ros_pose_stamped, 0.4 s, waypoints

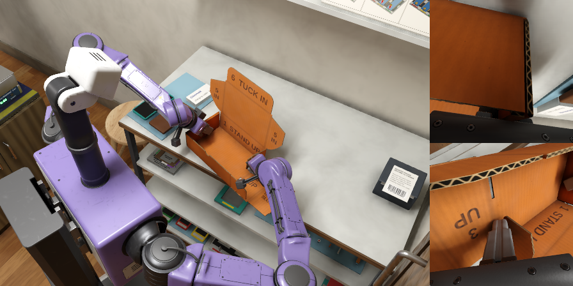R 517 -78 26, 23 61 -76, -10 79 60, 0. L 507 153 29, 60 1 -80, -3 100 -1, 13. Base. Camera -91 -623 1131, 40 49 -77, 77 -63 0
right_pose: {position: {x: 0.5166, y: -0.0780, z: 0.0259}, orientation: {x: -0.011, y: 0.937, z: 0.324, w: 0.128}}
right_gripper: {position: 0.0000}
left_pose: {position: {x: 0.5075, y: 0.1534, z: 0.0288}, orientation: {x: -0.017, y: 0.949, z: 0.000, w: 0.316}}
left_gripper: {position: 0.0130}
base: {forward: 0.0000, left: 0.0000, turn_left: 0.000}

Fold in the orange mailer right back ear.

right_pose: {position: {x: 0.5304, y: -0.0376, z: 0.0259}, orientation: {x: -0.014, y: 0.953, z: 0.215, w: 0.213}}
left_pose: {position: {x: 0.5081, y: 0.1524, z: 0.0288}, orientation: {x: -0.019, y: 0.948, z: -0.001, w: 0.317}}
left_gripper: {position: 0.0036}
base: {forward: 0.0000, left: 0.0000, turn_left: -0.001}
